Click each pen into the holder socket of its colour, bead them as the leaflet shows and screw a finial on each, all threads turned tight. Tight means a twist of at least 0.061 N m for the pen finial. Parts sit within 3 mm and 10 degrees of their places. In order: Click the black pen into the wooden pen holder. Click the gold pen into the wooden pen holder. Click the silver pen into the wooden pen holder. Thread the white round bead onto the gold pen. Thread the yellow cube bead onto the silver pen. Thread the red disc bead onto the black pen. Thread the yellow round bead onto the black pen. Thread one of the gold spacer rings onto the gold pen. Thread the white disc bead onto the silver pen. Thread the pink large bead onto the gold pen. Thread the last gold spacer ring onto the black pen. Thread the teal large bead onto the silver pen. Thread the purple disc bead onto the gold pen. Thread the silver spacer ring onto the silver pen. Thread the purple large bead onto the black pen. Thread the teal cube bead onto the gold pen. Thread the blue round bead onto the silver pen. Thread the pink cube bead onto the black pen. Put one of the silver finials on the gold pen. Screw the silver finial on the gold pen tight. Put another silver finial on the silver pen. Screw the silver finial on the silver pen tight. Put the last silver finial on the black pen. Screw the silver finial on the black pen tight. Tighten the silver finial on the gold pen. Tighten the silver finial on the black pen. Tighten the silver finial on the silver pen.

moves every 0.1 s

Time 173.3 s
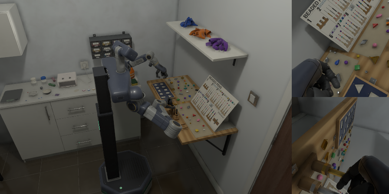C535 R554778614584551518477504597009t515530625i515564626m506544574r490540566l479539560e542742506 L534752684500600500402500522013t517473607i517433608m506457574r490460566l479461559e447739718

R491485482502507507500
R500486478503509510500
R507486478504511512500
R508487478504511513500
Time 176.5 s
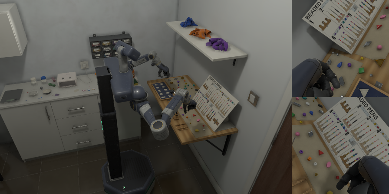C535 R577751565500600500569500573009t515530625i515564626m506544574r490540566l479539560e524718479 L542752686501600500402501522013t517473607i517433608m506457574r490460566l479461559e456740720

B545496498
B540496499
B531496499
B518498499
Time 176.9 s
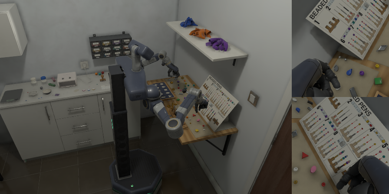C535 R596752568499600500569501572009t515530625i515564626m506544574r490540566l479539560e540718482 L562753689500600500403500523013t517473607i517433608m506457574r490460566l479461559e474740723

hold
hold
hold
hold
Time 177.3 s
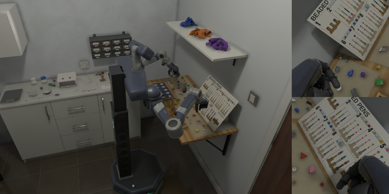C535 R595751568499600500569500572009t515530625i515564626m506544574r490540566l479539560e541718482 L561752689501600500403501523013t517473607i517433608m506457574r490460566l479461559e475740724

hold
hold
hold
hold
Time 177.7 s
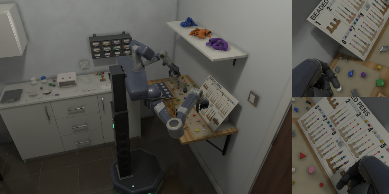C535 R597752568499600500569501572009t515530625i515564626m506544574r490540566l479539560e542718483 L563753689500600500403500523013t517473607i517433608m506457574r490460566l479461559e476740724

hold
Rt500496501i500505501
Rt499484502i499518502
R500500500t499470501i499532500
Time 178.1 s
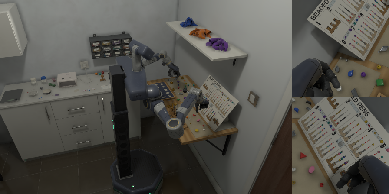C535 R596752568499600500569501572016t515525626i515570627m506544574r490540566l479539560e542718483 L562752689500600500403500523013t517473607i517433608m506457574r490460566l479461559e476740724

Rt500465498i500535497
Rt501472496i501524496
hold
hold
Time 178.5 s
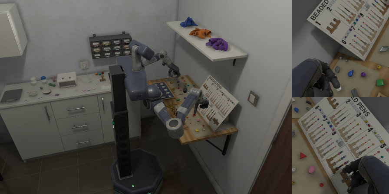C535 R596752568499600500569501572069t515490623i515605624m506544574r490540566l479539560e542718483 L562752689500600500403500523013t517473607i517433608m506457574r490460566l479461559e476740724

hold
hold
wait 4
R499505504500499500500t500513502i500493502 L503503505500499500500t500499500i500501500
R498511509500497500500t500516500i500489501 L508508512500497500500
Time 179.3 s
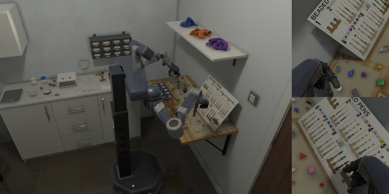C535 R596752569499600500569501573069t516490623i515604624m506544574r490540566l479539560e542719483 L563753690500600500402500522012t517472607i517433608m506457574r490460566l479461559e476740724

R497519515500495500500t500516498i500489501 L513513520500495500500
R497525520500494500500t500511492i500489495 L517517527500494500500
R496530525500492499500t500512484i500488488e517513510 L520521532500492500500
R495534528500490499500t500510486i501487483e518515511 L522523536500490499500
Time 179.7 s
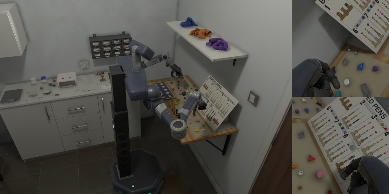C535 R596763577499600500561501579040t516510617i515586621m506544574r490540566l479539560e548724486 L571760701500600499401500513011t517472607i517434608m506457574r490460566l479461559e477743723

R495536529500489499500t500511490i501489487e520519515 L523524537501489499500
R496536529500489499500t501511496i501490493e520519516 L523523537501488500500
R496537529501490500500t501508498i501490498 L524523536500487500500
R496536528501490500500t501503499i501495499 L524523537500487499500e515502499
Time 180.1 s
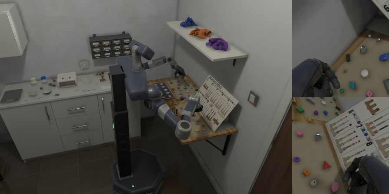C535 R594780590499600500547501588020t517523607i517572608m506544574r490540566l479539560e557732493 L581771718499600499400499495011t517472607i517434608m506457574r490460566l479461559e482746722

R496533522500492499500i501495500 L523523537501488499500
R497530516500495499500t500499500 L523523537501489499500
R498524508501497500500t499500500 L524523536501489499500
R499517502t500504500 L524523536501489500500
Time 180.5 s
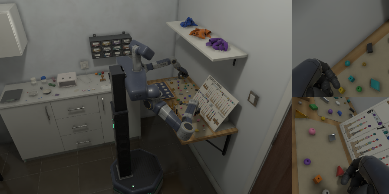C535 R593793598500600500539500592017t517523606i518567608m506544574r490540566l479539560e561740499 L592782735500600499402499478011t517472607i517434608m506457574r490460566l479461559e491747721

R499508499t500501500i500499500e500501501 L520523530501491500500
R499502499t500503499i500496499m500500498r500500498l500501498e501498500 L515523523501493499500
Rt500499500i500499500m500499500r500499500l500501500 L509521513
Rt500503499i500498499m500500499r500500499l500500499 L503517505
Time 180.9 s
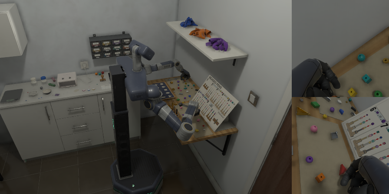C535 R593795598500600500539500592013t517526606i518565607m506543573r490540565l479539559e560741499 L599793745499600499405499468011t517472607i517434608m506457574r490460566l479461559e499748718

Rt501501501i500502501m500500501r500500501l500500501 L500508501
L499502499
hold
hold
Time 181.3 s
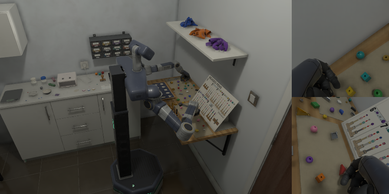C535 R593795598500600500539500592013t518527607i518567608m506543574r490540566l478539560e560741499 L599795745500600500405500468011t517472607i517434608m506457574r490460566l479461559e499749718

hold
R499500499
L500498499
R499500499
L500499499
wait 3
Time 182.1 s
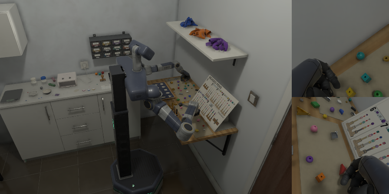C535 R593796598500600500539500592013t518527607i518567608m506543574r490540566l478539560e560741499 L599795745500600500405500468011t517472607i517434608m506457574r490460566l479461559e499749718

R498499496500503499500
R497498494500506499500
R494497491500508500500
R493497489500511500500
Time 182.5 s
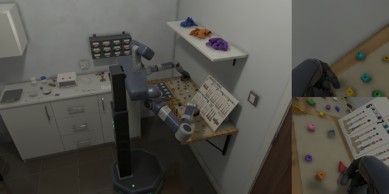C535 R592795596500600500546500589013t518527607i518567608m506543574r490540566l478539560e558742497 L599795745500600500405500468011t517472607i517434608m506457574r490460566l479461559e499749718

R493496487500514500500
R492496487499516500500
R492496488499517500500
R493496488500517500500
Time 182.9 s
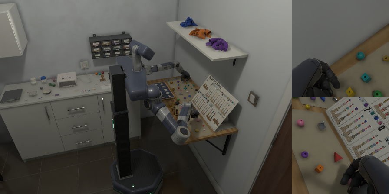C535 R589793590500600500566500575013t518527607i518567608m506543574r490540566l478539560e553745494 L599795745500600500405500468011t517472607i517434608m506457574r490460566l479461559e499749718

R494497488500516500500e492506497
R494497488500516500500
R493496487500517500500
R492496487500517500500
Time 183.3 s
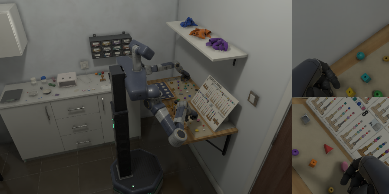C535 R586792585500600500583500556013t518527607i518567608m506543574r490540566l478539560e548749493 L599795745500600500405500468011t517472607i517434608m506457574r490460566l479461559e499749717

R492496487499517500500
R492497487499516500500
R493501487500514500500
R494506488500511500500e493505499
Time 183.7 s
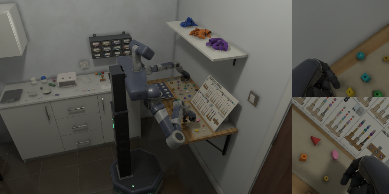C535 R584791579500600500594500534013t518527607i518567608m506543574r490540566l478539560e545753493 L599795745500600500405500468011t517472607i517434608m506457574r490460566l479461559e499749717

R495511492499506500500
R497514496499502500500
R499509498
R499503499
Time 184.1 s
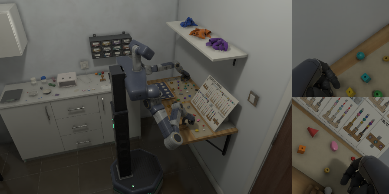C535 R582796577500600499596500529013t518527607i518567608m506543574r490540566l478539560e542754492 L599795745500600500405500468011t517472607i517434608m506457574r490460566l479461559e499749717

hold
hold
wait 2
R500501500501500501500
R500502501503500501500
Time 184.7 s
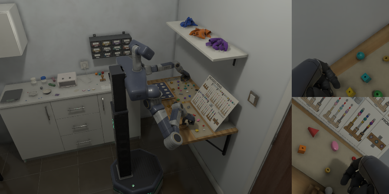C535 R583796578499600500596500529013t518527607i518567608m506543574r490540566l478539560e542755492 L599795745500600500405500468011t517472607i517434608m506457574r490460566l479461559e499749717

R499503501504500501500
R499504501505500501500
R500506501506500502500
R500508502507500502500
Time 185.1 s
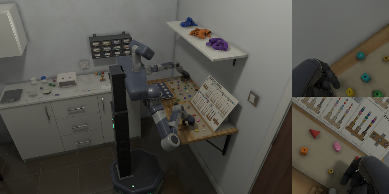C535 R583799579497600508596501529013t518527607i518567608m506543574r490540566l478539560e538756491 L599795745500600500405500468011t517472607i517434608m506457574r490460566l479461559e499749717

R500509502506500501500
R499510502504500501500
R499509502
R499507501
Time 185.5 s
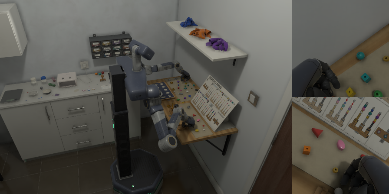C535 R583803580496599513596500529013t518527607i518567608m506543574r490540566l478539560e534758490 L599795745500600500405500468011t517472607i517434608m506457574r490460566l479461559e499749717

R499504500
hold
hold
Rt499500500
Rt499505500i500495500
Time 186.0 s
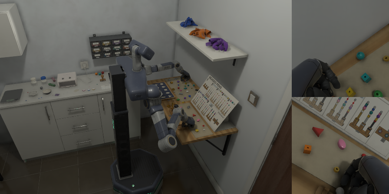C535 R582803580496599513596500529013t518527606i518567608m506543574r490540566l478539560e533758491 L599795745500600500405500468011t517472607i517434608m506457574r490460566l479461559e499749717

hold
Rt500504500i500495500
Ri501494500
Rt501501500i501494500
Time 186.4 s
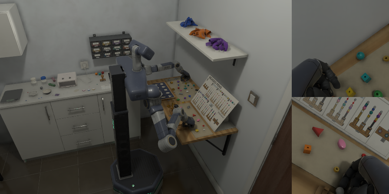C535 R582803580496599513596500529005t517532606i518560608m506543574r490540566l478539560e533758491 L599795745500600500405500468011t517472607i517434608m506457574r490460566l479461559e499749717

R500500499t500502500i501494499
Rt500503500i500500499
Rt500500499i500498499
Rt500501499i500497498m500500498r500500498l501500498
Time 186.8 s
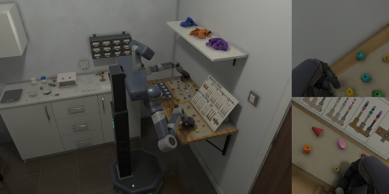C535 R583803580496599513596500529003t518532606i518558608m506543574r490540566l478539560e533758490 L599795745500600500405500468011t517472607i517434608m506457574r490460566l479461559e499749717

Rt500500499m500500497r500500497
Rt500502500m500500497l500500497
Rm500500497r500500497
Ri500497499m500500497l500500498
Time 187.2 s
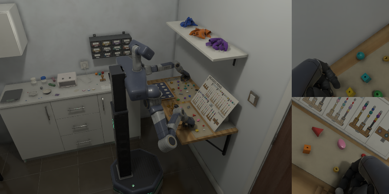C535 R583803580496599513596500529002t518533606i518557608m506544570r490540562l478539557e533758490 L599795745500600500405500468011t517472607i517434608m506457574r490460566l479461559e499749717

Rt500501499r500501498
hold
hold
hold
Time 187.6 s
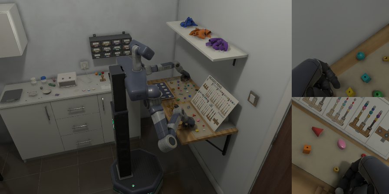C535 R583804580496599513596500529002t518533606i518557608m506544569r490541561l479540556e533758490 L599795745500600500405500468011t517472607i517434608m506457574r490460566l479461559e499749717

hold
R499493500
R499485501
R500479509497502500500e526499510
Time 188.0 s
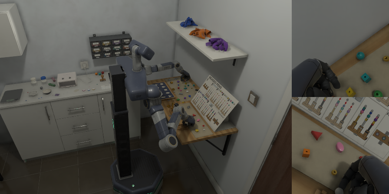C535 R583799581496599513596501529002t518533606i518557608m506544569r490541561l479540556e535758491 L599795745500600500405500468011t517472607i517434608m506457574r490460566l479461559e499749717

R503478518493504499500
R505482528490505499500e557511546
R505489534488507499500e560510561
R505493536486508498500
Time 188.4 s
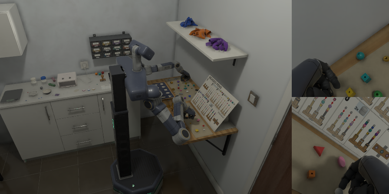C535 R585793593497600497598503520002t518533606i518557608m506543569r490541561l479540556e557761509 L600795745500600500405500468011t517472607i517434608m506457574r490460566l479461559e499749717

R505495536485507498500
R504498536485507498500
R504500535486508498500
R505502536486508498500e520484566
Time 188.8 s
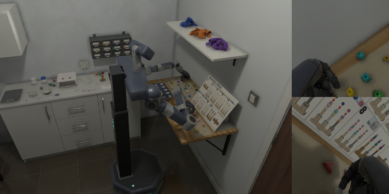C535 R588792608498597475600504507002t518533606i518557608m506543569r490541561l479540556e574758539 L599795746500600500405500468011t517472607i517434608m506457574r490460566l479461559e499749718

R505505536485507498500e518471564
R505506535487506498500e512469559
R505506532489506498500e503476553
R503506525492504499500e498482543
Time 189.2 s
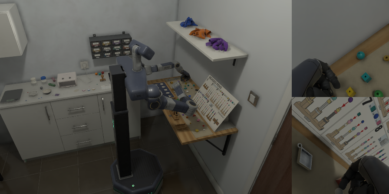C535 R590795622497590456600501496002t518533606i518557608m506544569r490541561l479540556e578747566 L599796746500600500405500468011t517472607i517434608m506457574r490460566l479461559e499749717

R503504518495503499500e496489530
R502502509498502499500e497495517
R500500502
hold
